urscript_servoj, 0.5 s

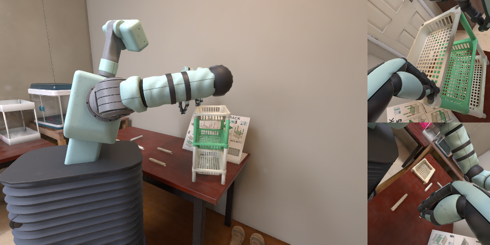R joints 110 44 -73 96 -74 79 105, 442 37 946, 0 1 -100, -54 84 1, 0, tips 13 38 103, 22 43 105, 4 41 105. L joints 77 50 -24 96 121 -107 18, 569 133 964, 1 -1 -100, -36 93 -2, 0, tips 12 -45 101, 18 -35 103, 4 -33 100. Torso joints 134. Base. Camera 98 -782 1109, 38 89 -24, 92 -39 2
servoj([1.9145, 0.7731, -1.2772, 1.6726, -1.2895, 1.3857, 1.8390]) # right
rq_move(255) # right
set_thumb([0.013, 0.038, 0.103]) # right
set_index([0.022, 0.043, 0.105]) # right
set_middle([0.004, 0.041, 0.105]) # right
servoj([1.3371, 0.8788, -0.4271, 1.6669, 2.1181, -1.8666, 0.3205]) # left
rq_move(255) # left
set_thumb([0.012, -0.045, 0.101]) # left
set_index([0.018, -0.035, 0.103]) # left
set_middle([0.004, -0.033, 0.100]) # left
set_torso([0.134])
set_base([0.000, 0.000, 0.0000])

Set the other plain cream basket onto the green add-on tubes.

servoj([1.9203, 0.7695, -1.2819, 1.6717, -1.2937, 1.3901, 1.8434]) # right
set_thumb([0.013, 0.040, 0.102]) # right
set_index([0.021, 0.041, 0.105]) # right
set_middle([0.005, 0.041, 0.105]) # right
servoj([1.3351, 0.8856, -0.4305, 1.6740, 2.1086, -1.8535, 0.3116]) # left
rq_move(253) # left
set_thumb([0.014, -0.050, 0.099]) # left
set_index([0.018, -0.035, 0.102]) # left
set_middle([0.004, -0.036, 0.102]) # left
set_torso([0.133])
set_base([0.000, 0.000, -0.0002])
